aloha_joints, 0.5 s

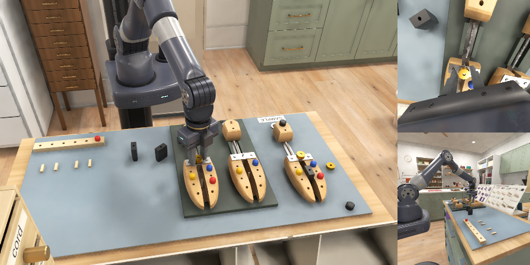R joints -8 52 62 0 66 167, 618 78 78, 0 0 -100, -35 94 0, 31. Torso joints 541. Base. Camera 1285 -153 766, -72 25 -64, 32 95 1
[-0.138, 0.904, 1.082, 0.001, 1.156, 2.919, 0.28, 0.541, 0.000, 0.000, 0.000]

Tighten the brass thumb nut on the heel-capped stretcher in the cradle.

[-0.138, 0.905, 1.079, -0.001, 1.160, 2.395, 0.28, 0.541, 0.000, 0.000, 0.000]
